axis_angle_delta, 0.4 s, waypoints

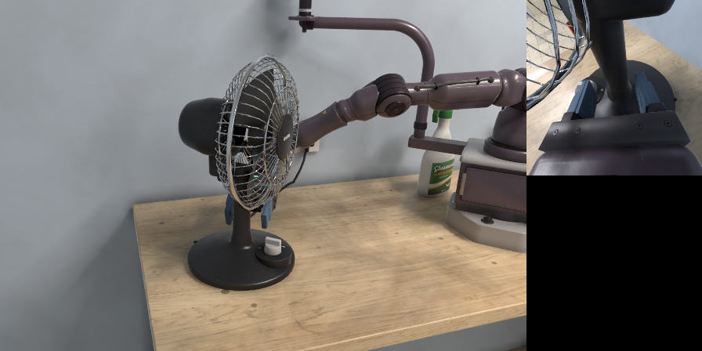R 397 -446 88, 90 27 -35, 29 -96 0, 60. Camera 1136 -37 496, -83 -42 -36, -46 89 2

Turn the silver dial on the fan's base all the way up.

position: -4.7 2.7 -0.7; rotation: -0.08 0.50 -0.86 12.8
